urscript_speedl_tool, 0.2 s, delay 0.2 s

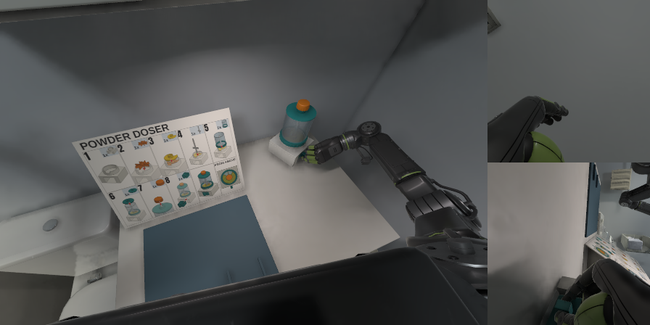R 254 553 447, -53 67 52, -70 1 -72, 2, tips 17 34 124, 17 58 126, 6 45 62, -10 43 56, -22 42 51. L -591 71 130, 40 -17 90, 88 33 -33, 96, tips 15 12 123, 21 -106 124, 4 -106 125, -13 -107 122, -28 -104 102. Base. Head -10 53. Camera 1420, 0 80 60, 100 0 0

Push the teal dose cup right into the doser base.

speedl(in_tool([0.003, 0.003, -0.001, 0.00, 0.00, 0.00]), a=5) # right
rq_move(223) # right
set_thumb([-0.001, -0.037, 0.001]) # right
set_index([0.000, 0.041, 0.001]) # right
set_middle([0.000, 0.002, 0.008]) # right
set_ring([0.000, 0.000, 0.000]) # right
set_little([0.000, 0.000, 0.000]) # right
speedl(in_tool([0.000, 0.000, 0.000, 0.00, 0.00, 0.00]), a=5) # left
rq_move(0) # left
set_thumb([0.000, 0.000, 0.000]) # left
set_index([0.000, 0.000, 0.000]) # left
set_middle([0.000, 0.000, 0.000]) # left
set_ring([0.000, 0.000, 0.000]) # left
set_little([0.000, 0.000, 0.000]) # left
set_base([0.000, 0.000, 0.00])
set_head([0.00, 0.00])
